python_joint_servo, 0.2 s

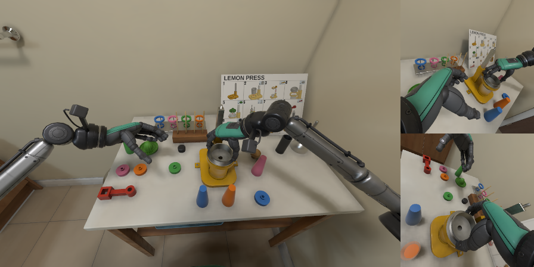R joints 42 48 -36 121 62 -72 0, 466 -111 138, 3 2 -100, 64 77 3, 77, tips 15 2 125, 24 93 126, 6 93 125, -10 42 56, -22 42 51. L joints 27 53 -21 114 97 -55 25, 458 100 188, -29 -77 -57, -94 34 2, 87, tips 15 5 125, 21 -97 126, 4 -98 126, -12 -99 122, -27 -97 106. Torso joints 227. Base. Camera 151 -7 523, 73 -7 -68, -8 -100 1
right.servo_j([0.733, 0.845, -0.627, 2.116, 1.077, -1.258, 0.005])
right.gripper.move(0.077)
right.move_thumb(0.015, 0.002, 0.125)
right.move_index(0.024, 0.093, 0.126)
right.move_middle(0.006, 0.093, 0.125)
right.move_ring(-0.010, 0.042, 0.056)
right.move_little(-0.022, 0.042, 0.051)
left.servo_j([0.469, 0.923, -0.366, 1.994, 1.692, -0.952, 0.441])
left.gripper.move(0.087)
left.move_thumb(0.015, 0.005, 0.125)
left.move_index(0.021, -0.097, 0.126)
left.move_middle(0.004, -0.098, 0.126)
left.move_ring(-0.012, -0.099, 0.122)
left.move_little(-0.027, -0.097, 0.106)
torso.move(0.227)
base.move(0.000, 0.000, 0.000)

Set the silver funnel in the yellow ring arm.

right.servo_j([0.722, 0.845, -0.632, 2.112, 1.068, -1.245, -0.001])
right.gripper.move(0.062)
right.move_thumb(0.016, 0.017, 0.125)
right.move_index(0.024, 0.084, 0.126)
right.move_middle(0.006, 0.086, 0.125)
right.move_little(-0.021, 0.042, 0.050)
left.move_little(-0.027, -0.098, 0.106)
